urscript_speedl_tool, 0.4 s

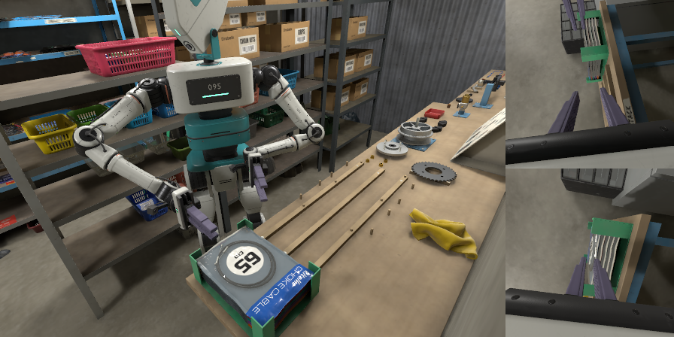R -149 526 570, 68 5 -73, -4 100 4, 16. L 1 534 761, 17 4 -98, -4 100 3, 45. Base. Camera 610, -3 50 87, 100 7 0

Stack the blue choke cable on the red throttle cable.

speedl(in_tool([0.085, -0.039, -0.163, 0.00, 0.00, 0.01]), a=5) # right
rq_move(128) # right
speedl(in_tool([0.000, 0.000, 0.000, 0.00, 0.00, 0.00]), a=5) # left
rq_move(165) # left
set_base([0.000, 0.000, 0.000])
